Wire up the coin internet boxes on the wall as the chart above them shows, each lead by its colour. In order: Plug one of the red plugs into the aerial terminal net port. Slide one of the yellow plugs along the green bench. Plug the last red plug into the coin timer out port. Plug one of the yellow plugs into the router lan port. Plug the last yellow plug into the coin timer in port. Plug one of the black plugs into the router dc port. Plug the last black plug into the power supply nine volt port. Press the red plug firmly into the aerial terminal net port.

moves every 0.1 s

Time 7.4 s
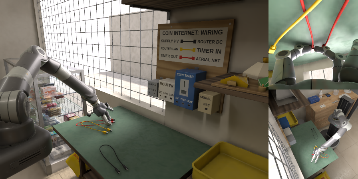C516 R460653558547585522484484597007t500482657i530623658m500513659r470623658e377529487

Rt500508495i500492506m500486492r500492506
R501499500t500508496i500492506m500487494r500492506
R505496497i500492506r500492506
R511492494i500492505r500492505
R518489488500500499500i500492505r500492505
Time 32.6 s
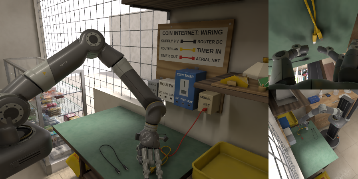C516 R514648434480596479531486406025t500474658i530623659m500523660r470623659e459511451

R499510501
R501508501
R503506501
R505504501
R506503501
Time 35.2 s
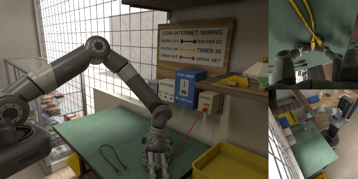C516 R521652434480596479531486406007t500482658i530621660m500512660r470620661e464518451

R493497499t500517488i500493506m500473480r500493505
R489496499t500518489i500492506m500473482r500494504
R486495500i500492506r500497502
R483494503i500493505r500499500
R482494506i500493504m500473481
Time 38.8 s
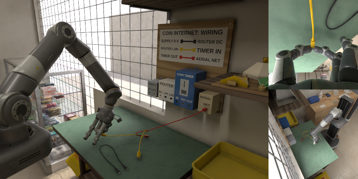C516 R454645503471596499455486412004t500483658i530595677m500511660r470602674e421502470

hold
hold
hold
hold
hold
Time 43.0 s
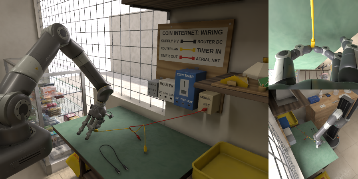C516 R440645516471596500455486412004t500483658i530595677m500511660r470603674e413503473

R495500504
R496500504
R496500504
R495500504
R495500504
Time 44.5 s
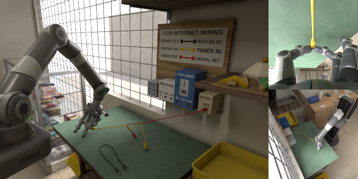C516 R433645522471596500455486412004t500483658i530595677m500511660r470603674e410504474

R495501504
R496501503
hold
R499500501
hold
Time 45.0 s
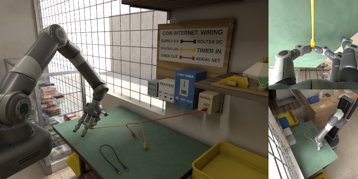C516 R432645523471596500455486412004t500483658i530595677m500511660r470603674e409504474

hold
hold
hold
hold
hold
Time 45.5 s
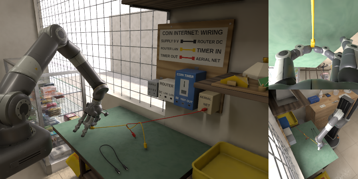C516 R432645523471596500455486412004t500483658i530595677m500511660r470603674e409504474

hold
hold
hold
hold
hold
hold
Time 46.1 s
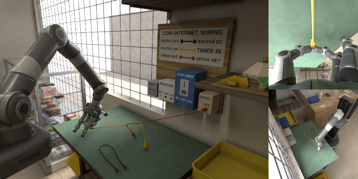C516 R432645523471596500455486412004t500483658i530595677m500511660r470603674e409504474

hold
hold
hold
hold
hold
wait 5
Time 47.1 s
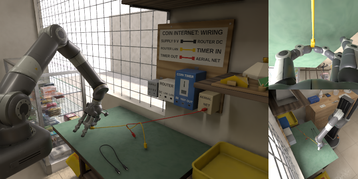C516 R432645523471596500455486412004t500483658i530595677m500511660r470603674e410504474

hold
hold
hold
hold
hold
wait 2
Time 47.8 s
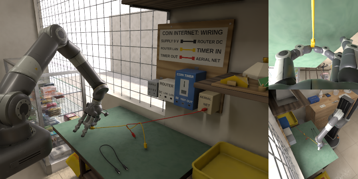C516 R432645523471596500455486412004t500483658i530595677m500511660r470603674e410504474

hold
hold
hold
hold
hold
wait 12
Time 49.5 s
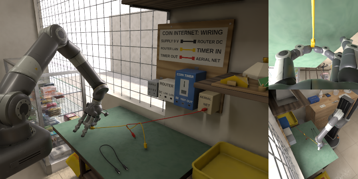C516 R432645523471596500455486412004t500483658i530595677m500511660r470603674e410504474

hold
hold
hold
hold
hold
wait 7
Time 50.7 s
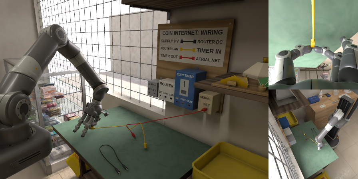C516 R432645523471596500455486412004t500483658i530595677m500511660r470603674e410504474

hold
hold
hold
hold
hold
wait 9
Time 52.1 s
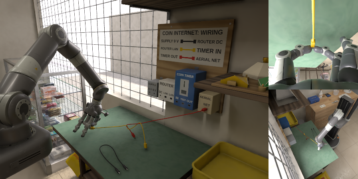C516 R432645523471596500455486412004t500483658i530595677m500511660r470603674e410504474

hold
hold
hold
hold
hold
hold
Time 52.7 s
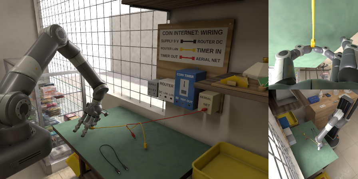C516 R432645523471596500455486412004t500483658i530595677m500511660r470603674e410504474

hold
hold
hold
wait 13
R499500500
R498500502
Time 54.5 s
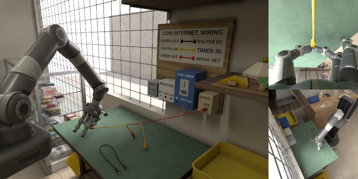C516 R432645523471596500455486412004t500483658i530595677m500511660r470603674e409504474

R496500503
R495501504
R495501504
R495500504
R494500505
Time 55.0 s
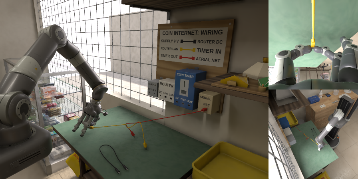C516 R430645525471596500455486412004t500483658i530595677m500511660r470603674e408505475

R494500505
R494501505
R494501505
R494500505
R494500505
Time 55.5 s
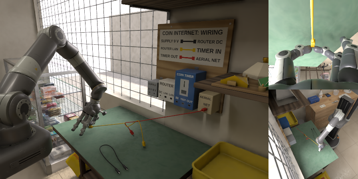C516 R428645527471596500455486412004t500484657i530595677m500511660r470603674e407505476

R493501505
R493501505
R493500506
R493501506
R492501505
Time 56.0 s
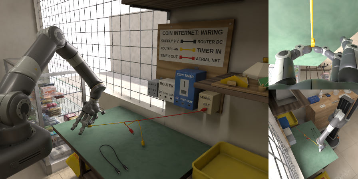C516 R426645529471596500455486412004t500484657i530595677m500511660r470603674e406506476

R492501505
R493501506
R493501506
R492501505
R492501505
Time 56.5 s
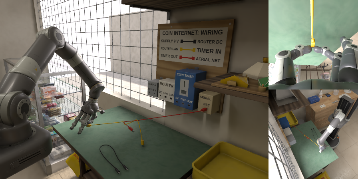C516 R424645531471596500455486412004t500484657i530595677m500511660r470603674e405507477

R492501505
R493501505
R493501505
R494501505
R494500505
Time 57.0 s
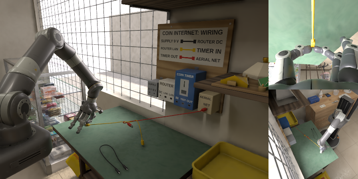C516 R421645534471596500455486412004t500484657i530595677m500511660r470603674e404507477

R494500505
R494500505
R495500504
R496500504
R496500504
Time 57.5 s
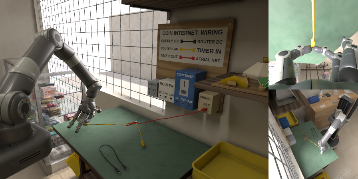C516 R419645536471596500455486412004t500484657i530595677m500511660r470603674e402508478

R496500504
R496500504
R496500504
R496500504
R496500504
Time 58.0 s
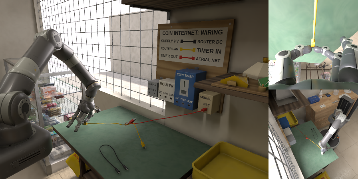C516 R417645539471596500455486412004t500484657i530595677m500511660r470603674e401509479

R496500504
R496500504
R496500504
R496500504
R497500503
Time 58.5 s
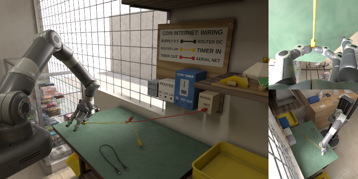C516 R414645541471596500455486412004t500484657i530595677m500511660r470603674e400510479

hold
hold
hold
hold
hold
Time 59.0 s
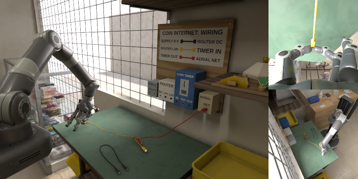C516 R414645541471596500455486412004t500484657i530595677m500511660r470603674e400510479

hold
R500500500
hold
hold
hold
hold
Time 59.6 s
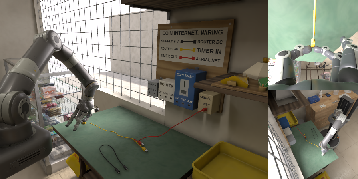C516 R414645541471596500455486412004t500484657i530595677m500511660r470603674e400510479

R496500502
R491500504
R484499507
R479499509
R474499511
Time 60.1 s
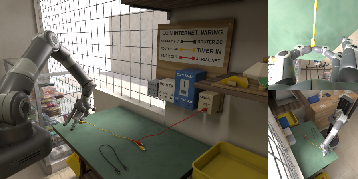C516 R408645544471596500455486412004t500484657i530595677m500511660r470603674e397511480

R472499513
R471499513
R472499513
R473499512
R477500510
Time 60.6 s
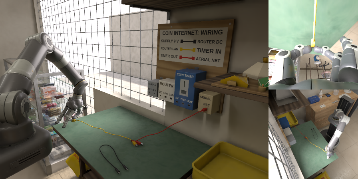C516 R392645551471596499455486412004t500484657i530595677m500511660r470603674e389513481

R483499507
R489499505
R495499503
hold
R500500499
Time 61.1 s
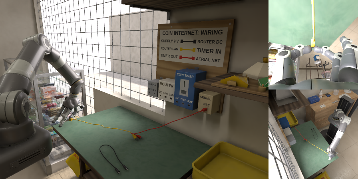C516 R386645553471596500455486412004t500484657i530595677m500511660r470603674e386514481

hold
R500500500
hold
hold
hold
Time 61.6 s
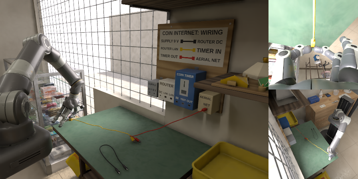C516 R386645553471596500455486412004t500484657i530595677m500511660r470603674e386514481

R498500501
R496500502
R494500502
R494500502
R495500502
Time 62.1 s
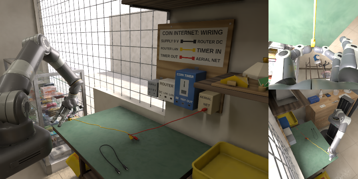C516 R384645554471596500455486412004t500484657i530595677m500511660r470603674e385515482

R495500502
R495499502
R494499502
R495500502
R495500502
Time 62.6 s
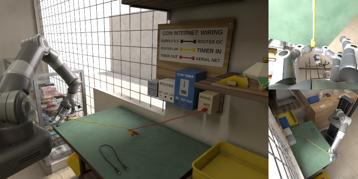C516 R381645555471596500455486412004t500484657i530595677m500511660r470603674e384515482

R495500502
R495500502
R495500502
R495499502
R495499502
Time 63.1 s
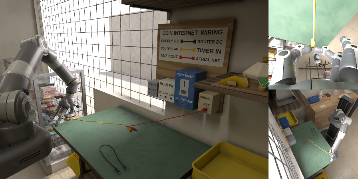C516 R379645556471596500455486412004t500484657i530595677m500511660r470603674e382516482

R495500503
R494500503
R494500502
R495500502
R495500502
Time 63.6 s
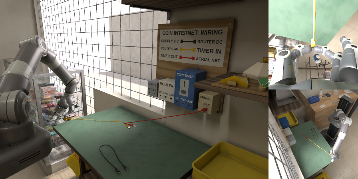C516 R376645558471596500455486412004t500484657i530595677m500511660r470603674e381517482

R495500502t500517488m500473481
R495500502
R495500502
R494500502
R494500502
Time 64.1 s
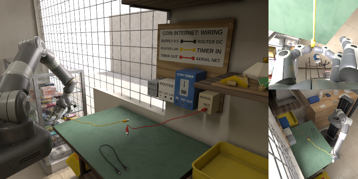C516 R373645559471596500455486412004t500484657i530595677m500511660r470603674e380518482

R495500502
R496500502
R496500502
R495499502
R495499502
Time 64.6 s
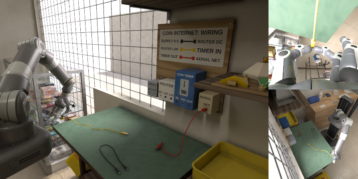C516 R370645560471596500455486412004t500484657i530595677m500511660r470603674e378518483

R495500502
R495500503
R495499503
R495500502
R495500501
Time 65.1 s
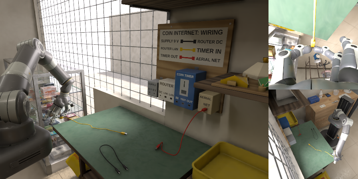C516 R367645561471596500455486412004t500484657i530595677m500511660r470603674e377520483

R495500502
R495500502
R495500502
R495500502
R495500502
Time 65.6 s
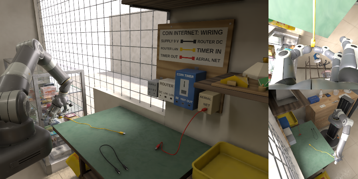C516 R364645563471596500455486412004t500484657i530595677m500511660r470603674e376521483

R495499502
R495499502
R495499502
R495500502
R496500502
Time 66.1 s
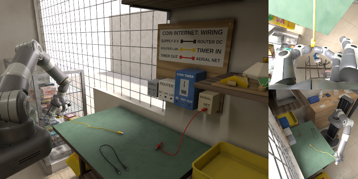C516 R361645564471596500455486412004t500484657i530595677m500511660r470603674e375522483

R496500502
R496500502
R497500501
hold
hold
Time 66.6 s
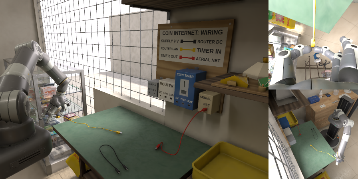C516 R359645564471596500455486412004t500484657i530595677m500511660r470603674e374522483

R506500498
R513500497500501500500
R521500495500502500500
R528500493500503500500e515492499
R533500492500504500500
